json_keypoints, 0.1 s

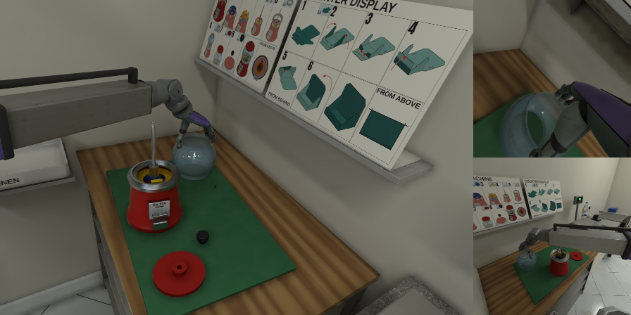R 952 -16 138, 0 0 -100, 96 -28 0, 93, tips 16 -11 121, 21 109 115, 4 109 121, -13 107 118, -29 101 98. Base. Camera 203 -587 646, 76 40 -51, 53 -84 12
{"arm": {"points": [951.9, -16.7, 257.9, 897.5, -0.6, 138.0, 1006.1, -32.3, 137.8], "thumb": [15.8, -11.3, 120.8], "index": [21.4, 108.9, 115.3], "middle": [3.9, 109.3, 120.8], "ring": [-13.0, 106.8, 118.5], "little": [-28.6, 101.3, 98.3]}, "base": [0.0, 0.0, 0.000]}

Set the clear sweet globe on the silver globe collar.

{"arm": {"points": [949.5, -17.9, 281.4, 896.4, -2.2, 161.5, 1002.4, -33.2, 161.3], "thumb": [15.0, 11.8, 123.6], "index": [21.2, 101.5, 117.9], "middle": [4.0, 99.3, 122.8], "ring": [-12.8, 103.6, 119.5], "little": [-28.6, 101.3, 98.1]}, "base": [-0.1, -0.1, 0.000]}
